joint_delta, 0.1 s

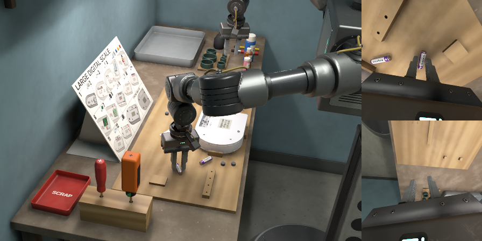R joints 120 35 -124 127 -71 7 -114, 443 -291 200, 4 -13 -99, 94 33 0, 30. L joints 88 35 -112 95 -67 -3 89, 523 276 32, 0 0 -100, 88 48 0, 21. Torso joints 787. Base. Camera 311 1420 936, 16 -83 -53, -98 -21 5

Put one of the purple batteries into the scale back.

R500500500501500500500500 L498499500499501498500500 B500500500
